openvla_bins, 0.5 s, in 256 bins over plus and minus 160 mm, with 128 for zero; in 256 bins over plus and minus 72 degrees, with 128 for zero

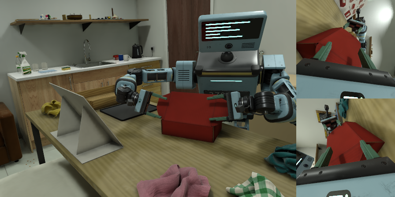R 65 44 1106, 91 29 -29, -29 96 4, 82. L 273 44 1002, -84 14 52, -7 -99 14, 79. Base. Camera 475, -6 -96 -27

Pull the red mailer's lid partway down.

107 118 131 128 128 128 189 136 112 109 128 128 128 191 128 128 128
